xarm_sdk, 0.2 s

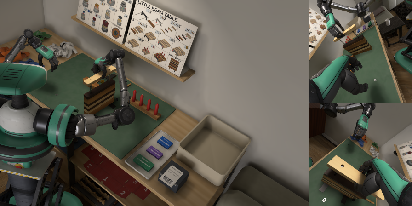R 506 -234 1100, 0 1 -100, 46 89 1, 33, tips 15 23 124, 21 70 125, 4 70 125, -13 70 121, -27 67 109. L 523 90 1055, 0 0 -100, 9 100 0, 52, tips 15 -13 124, 21 -80 126, 4 -80 125, -12 -81 122, -28 -83 110. Base. Camera -881 -641 2232, 74 4 -67, 17 -98 14
right.set_servo_cartesian([506.0, -234.2, 1100.2, 179.5, -0.2, 152.5])
right.set_gripper_position(288)
right.move_thumb(14.6, 22.8, 124.2)
right.move_index(21.3, 70.3, 125.5)
right.move_middle(3.8, 70.5, 125.2)
right.move_ring(-12.9, 70.3, 121.4)
right.move_little(-27.4, 66.9, 109.1)
left.set_servo_cartesian([523.0, 89.9, 1055.0, -179.9, 0.0, 174.8])
left.set_gripper_position(459)
left.move_thumb(14.9, -13.1, 124.4)
left.move_index(21.1, -80.0, 125.5)
left.move_middle(4.1, -80.1, 125.0)
left.move_ring(-12.3, -80.5, 121.6)
left.move_little(-27.6, -83.3, 109.6)
base.move(0.0, 0.0, 0.0)

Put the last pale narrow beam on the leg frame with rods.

right.set_servo_cartesian([506.3, -234.6, 1096.2, 179.5, -0.2, 152.5])
right.set_gripper_position(157)
right.move_thumb(15.6, 47.5, 117.3)
right.move_index(20.9, 57.3, 122.4)
right.move_middle(4.1, 63.4, 123.2)
right.move_ring(-12.7, 67.1, 120.6)
right.move_little(-27.4, 66.8, 109.1)
left.set_servo_cartesian([523.0, 90.0, 1055.0, -179.9, 0.0, 174.8])
left.move_thumb(14.6, -12.5, 124.4)
left.move_index(21.2, -79.8, 125.5)
left.move_ring(-12.3, -80.7, 121.6)
left.move_little(-27.5, -83.3, 109.6)
base.move(-0.1, 0.3, 0.0)
